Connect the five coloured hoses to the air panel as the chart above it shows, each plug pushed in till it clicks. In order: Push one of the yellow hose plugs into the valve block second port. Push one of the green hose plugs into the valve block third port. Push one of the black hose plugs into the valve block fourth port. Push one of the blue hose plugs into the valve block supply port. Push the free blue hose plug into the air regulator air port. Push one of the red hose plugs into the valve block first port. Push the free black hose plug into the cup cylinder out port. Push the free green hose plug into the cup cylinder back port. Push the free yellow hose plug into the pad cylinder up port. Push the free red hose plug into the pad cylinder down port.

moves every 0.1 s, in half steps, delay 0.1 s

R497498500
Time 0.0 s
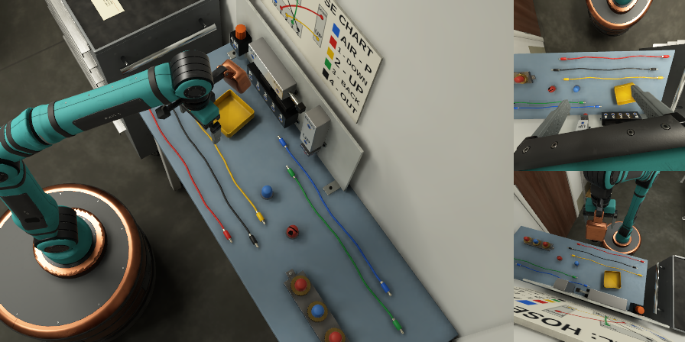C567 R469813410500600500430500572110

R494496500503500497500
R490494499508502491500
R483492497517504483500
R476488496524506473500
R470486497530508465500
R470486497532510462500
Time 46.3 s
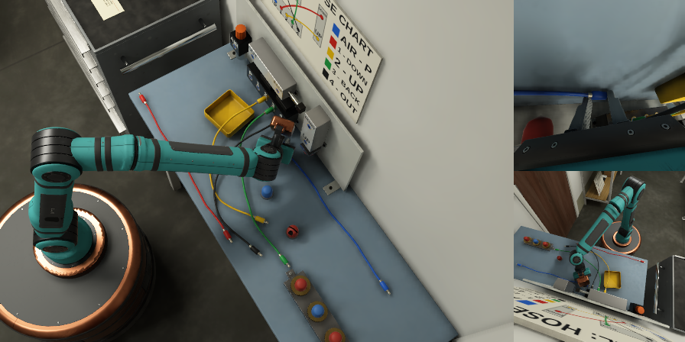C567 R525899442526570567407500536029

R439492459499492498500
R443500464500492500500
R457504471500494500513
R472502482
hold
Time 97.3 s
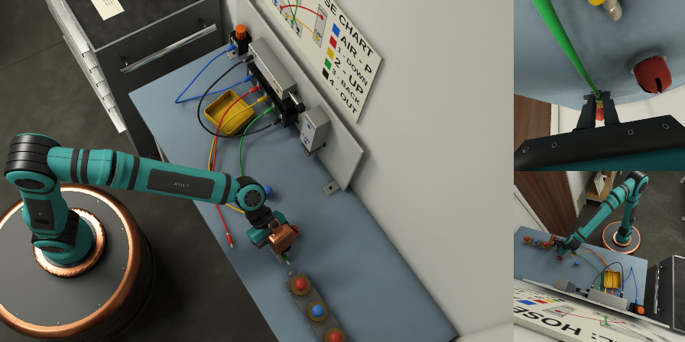C567 R526891347548566442577500564013

R481392588500454497500
R478394597500450500500
R476396603500448500500
R479402609500446500500
R481408613502446499500
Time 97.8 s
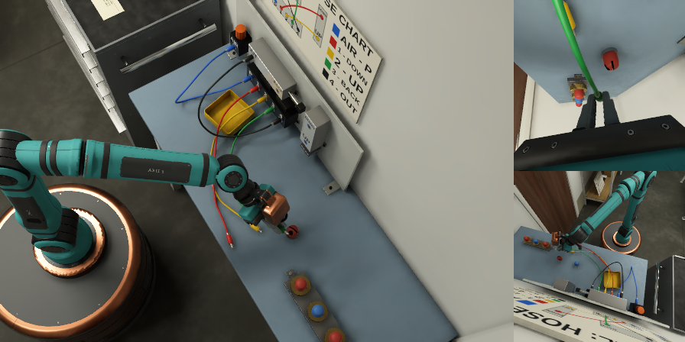C567 R522872365564566459553501585013

R485418623502446499500
R490426633502446499500
R496442642502446499500
R503456651502446499500
R508474656502448499500
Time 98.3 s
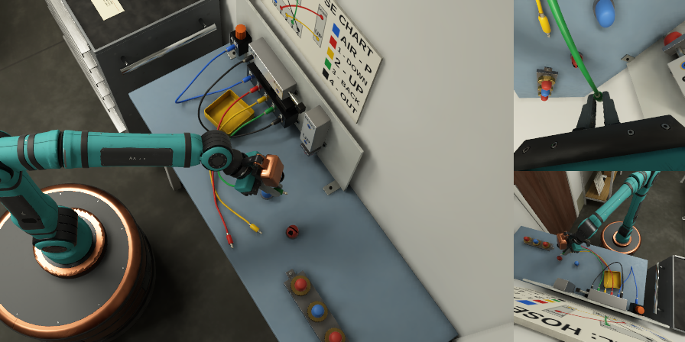C567 R521859390574566483522500598013

R509486662502450500500
R502492663502452500500
R488492664502452500500
R468486659500450500500
R447478652500448500500
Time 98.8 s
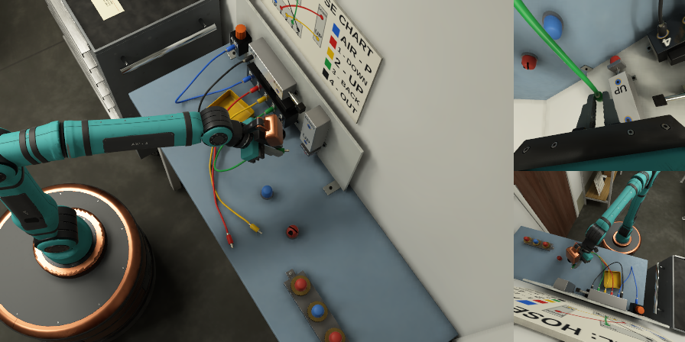C567 R521857420575566507490500600013

R426470641502446500500
R413466632502446500500
R417472624502448500500
R437482614502450501500
R478496596502460501500
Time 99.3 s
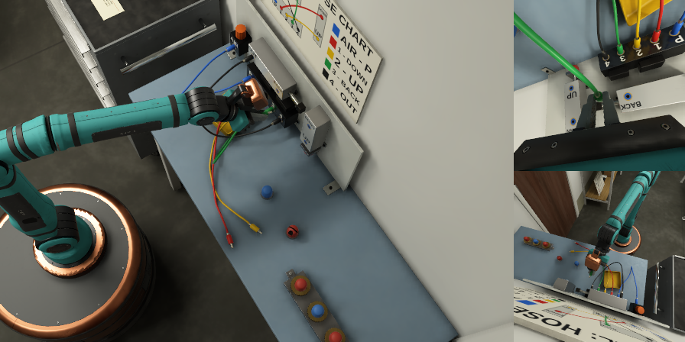C567 R508852445569566531458501591013

R514508575502470501500
R535512553
R535508534
R522502518
R509498508
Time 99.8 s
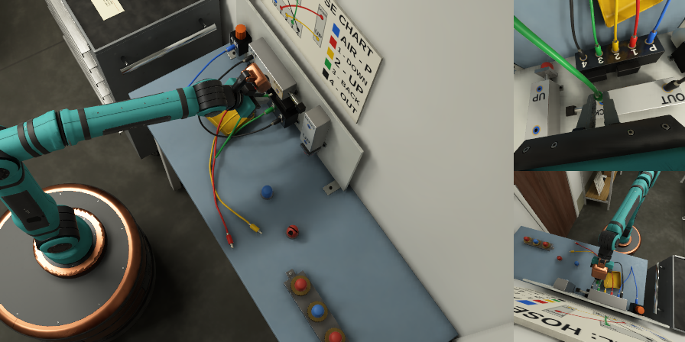C567 R512853455564566540447500585013

hold
hold
hold
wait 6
R505496503
R514494509
